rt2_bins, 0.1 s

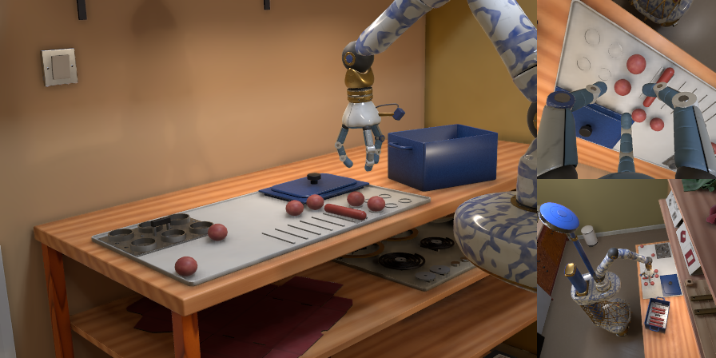R 528 15 121, -1 -5 -100, 3 100 -5, 56, tips 0 -40 147, 30 17 147, -30 17 146. Base. Camera -552 1283 505, 72 -64 -25, -67 -74 -4

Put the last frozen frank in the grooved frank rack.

0 126 144 120 130 128 131 162 128 129 128 129 129 128 127 129 128 128 128 128
